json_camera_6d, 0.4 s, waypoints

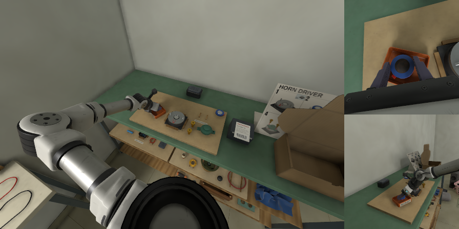R -109 -52 839, 25 6 97, 92 31 -26, 55. Base. Camera 1433, 0 -67 -74
{"arm": {"position": [-0.109, -0.052, 0.839], "rotation": [0.312, -0.950, -0.020, 0.916, 0.307, -0.257], "gripper": 0.055}, "base": [0.000, 0.000, 0.000]}

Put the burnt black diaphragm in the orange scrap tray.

{"arm": {"position": [-0.109, -0.037, 0.855], "rotation": [0.315, -0.949, -0.026, 0.913, 0.311, -0.263], "gripper": 0.052}, "base": [0.000, 0.000, 0.000]}
